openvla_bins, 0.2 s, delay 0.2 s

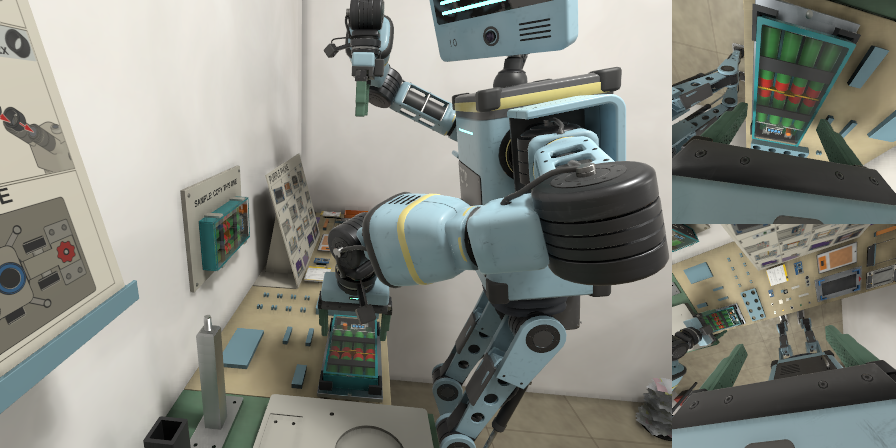R 62 -270 881, -3 95 31, 14 -30 94, 110. L 33 198 688, 0 83 55, -99 -6 9, 97. Base. Camera 458, 3 -95 -31

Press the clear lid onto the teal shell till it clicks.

128 128 128 128 128 128 255 140 106 103 128 128 128 225 128 128 128
